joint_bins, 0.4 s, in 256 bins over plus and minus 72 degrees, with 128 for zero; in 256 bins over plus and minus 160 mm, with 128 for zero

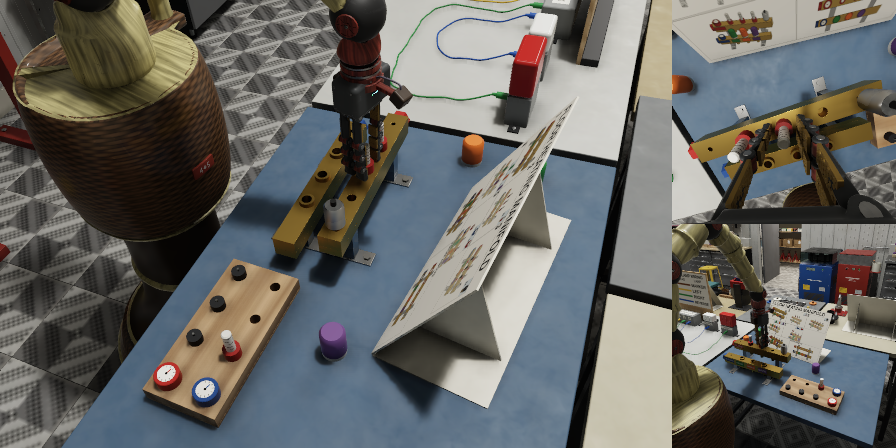R joints -8 15 35 96 0 34 -165, 551 77 141, 0 0 -100, -12 -99 0, 40. Torso joints 278. Base. Camera 1002 -612 859, -42 54 -73, 84 54 -8

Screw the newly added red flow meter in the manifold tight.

128 128 128 128 128 128 128 0 128 128 128 128
